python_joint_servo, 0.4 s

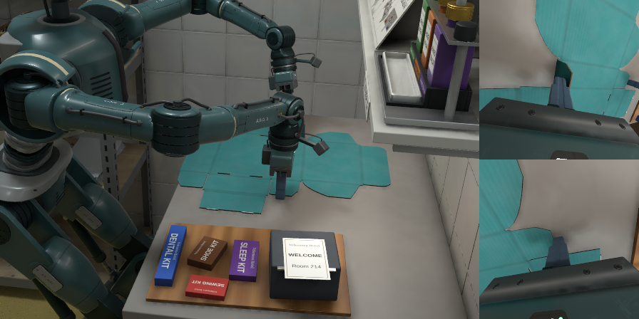R joints 91 18 -100 74 93 -82 57, 533 -73 812, 0 -2 -100, -1 -100 2, 0. L joints 105 54 -113 93 107 -58 31, 535 246 861, 21 -31 -93, -6 -95 30, 0. Torso joints 289. Base. Camera 587 -1294 1555, -11 87 -48, 99 13 2
right.servo_j([1.588, 0.307, -1.746, 1.291, 1.625, -1.427, 0.992])
right.gripper.move(0.000)
left.servo_j([1.839, 0.944, -1.980, 1.623, 1.868, -1.015, 0.546])
left.gripper.move(0.000)
torso.move(0.289)
base.move(0.000, 0.000, 0.000)

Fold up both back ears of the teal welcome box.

right.servo_j([1.583, 0.302, -1.744, 1.289, 1.626, -1.419, 0.992])
left.servo_j([1.818, 0.803, -2.056, 1.727, 1.571, -0.914, 0.894])
